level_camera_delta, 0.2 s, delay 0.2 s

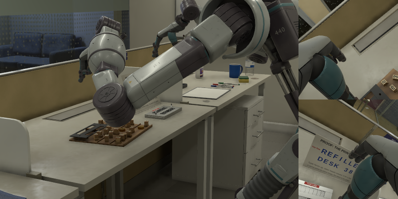R 85 268 2364, 0 100 0, -81 0 59, 119, tips 21 -14 152, 30 130 154, 6 130 155. L -245 335 2016, 0 100 0, 81 0 -59, 83, tips 22 14 152, 22 -126 154, 8 -55 93. Base. Camera 555, 0 20 98, 100 0 0

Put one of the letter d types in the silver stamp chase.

R499499499 L499500499500500500499t500500500i500496498m500500500 B458460500
